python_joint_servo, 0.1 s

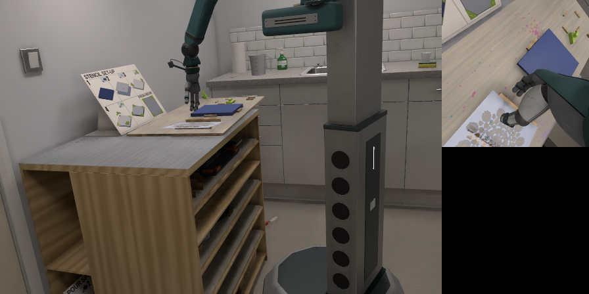R joints -5 72 77 30 72, 609 83 938, -23 56 -80, 31 -74 -60, 55, tips 15 12 124, 21 82 125, 4 81 125. Torso joints 906. Base. Camera -603 1275 1227, 64 -72 -28, -76 -64 -9
arm.servo_j([-0.083, 1.258, 1.345, 0.532, 1.260])
arm.gripper.move(0.055)
arm.move_thumb(0.015, 0.012, 0.124)
arm.move_index(0.021, 0.082, 0.125)
arm.move_middle(0.004, 0.081, 0.125)
torso.move(0.906)
base.move(0.000, 0.000, 0.000)

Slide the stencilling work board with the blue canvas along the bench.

arm.servo_j([-0.097, 1.327, 1.294, 0.521, 1.305])
arm.move_thumb(0.015, 0.011, 0.124)
arm.move_middle(0.004, 0.082, 0.125)
